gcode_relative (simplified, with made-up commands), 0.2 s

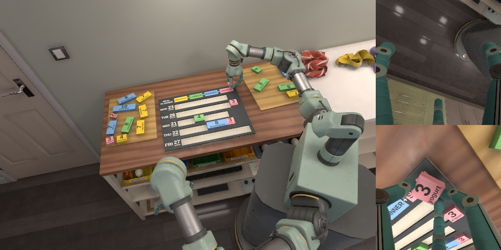R 488 -497 70, -5 3 -100, -78 62 6, 30, tips 0 -48 147, 8 6 147, -8 6 146. L 424 335 289, 0 0 -100, 0 -100 0, 142, tips 0 82 147, 71 -41 147, -71 -41 147. Base. Camera 236 520 1041, 32 -53 -79, -91 -40 -10

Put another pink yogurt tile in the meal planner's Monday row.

T1 G91 G1 X14.4 Y42.8 Z-4.4 A0.5 B0.4 C-8.6 S15.6
T2 G91 G1 X0.1 Y0.4 Z-0.1
